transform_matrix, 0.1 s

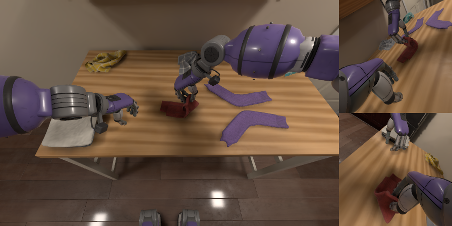R 505 -73 861, -5 -23 -97, 19 95 -23, 10, tips 15 31 124, 21 57 126, 4 56 126, -13 50 122. L 420 150 862, 1 0 -100, -82 57 -1, 32, tips 15 -23 124, 21 -70 125, 4 -70 125, -13 -70 121. Base. Head 0 57. Camera 154 0 1307, 54 0 -84, 0 -100 0
right matrix: -0.980 0.192 -0.048 0.505 0.198 0.953 -0.229 -0.073 0.002 -0.234 -0.972 0.861; gripper: 0.010; thumb: 0.015 0.031 0.124; index: 0.021 0.057 0.126; middle: 0.004 0.056 0.126; ring: -0.013 0.050 0.122
left matrix: -0.574 -0.819 0.005 0.420 -0.819 0.574 -0.005 0.150 0.001 -0.007 -1.000 0.862; gripper: 0.032; thumb: 0.015 -0.023 0.124; index: 0.021 -0.070 0.125; middle: 0.004 -0.070 0.125; ring: -0.013 -0.070 0.121
base: 0.000 0.000 0.000
head: -0.001 0.999

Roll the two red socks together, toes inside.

right matrix: -0.980 0.187 -0.065 0.505 0.198 0.917 -0.345 -0.074 -0.005 -0.351 -0.936 0.861; gripper: 0.006; thumb: 0.015 0.034 0.124; index: 0.021 0.055 0.126; middle: 0.004 0.055 0.125; ring: -0.013 0.051 0.122
left matrix: -0.575 -0.818 0.005 0.420 -0.818 0.575 -0.005 0.150 0.001 -0.007 -1.000 0.862; thumb: 0.015 -0.024 0.124
